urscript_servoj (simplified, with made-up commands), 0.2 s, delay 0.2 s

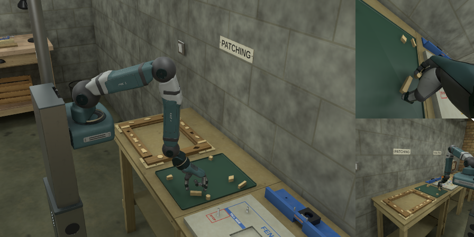R joints 35 63 119 -39 -4, 443 -254 43, -2 -4 -100, 85 -53 0, 41, tips 15 8 124, 15 85 125, 6 43 74. Torso joints 862. Base. Camera -255 -1377 1073, 42 78 -46, 88 -47 0
servoj([0.6127, 1.0978, 2.0732, -0.6786, -0.0722])
rq_move(145)
set_thumb([0.015, 0.008, 0.124])
set_index([0.015, 0.085, 0.125])
set_middle([0.006, 0.043, 0.074])
set_torso([0.862])
set_base([0.000, 0.000, 0.0000])

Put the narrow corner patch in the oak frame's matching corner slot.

servoj([0.6121, 1.1470, 2.0415, -0.6971, -0.0715])
set_base([0.000, 0.000, 0.0006])
